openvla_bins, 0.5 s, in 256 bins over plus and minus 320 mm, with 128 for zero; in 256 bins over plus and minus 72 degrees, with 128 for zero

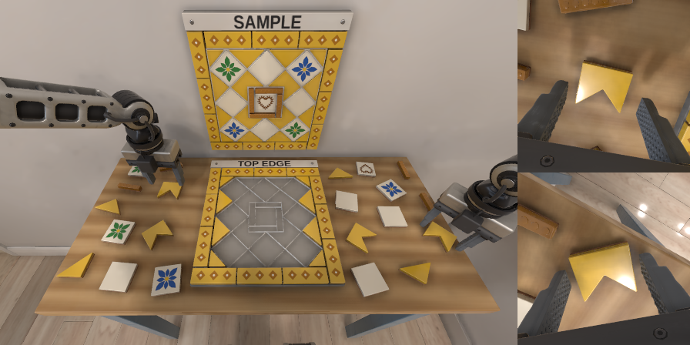R 425 140 520, 0 66 76, 66 57 -49, 68. L -240 18 586, 0 66 76, 100 5 -5, 68. Base. Head -1 49. Camera 502, 0 -66 -75

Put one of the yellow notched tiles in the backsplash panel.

128 128 128 128 128 128 52 128 128 128 128 128 128 158 128 128 128 128 128
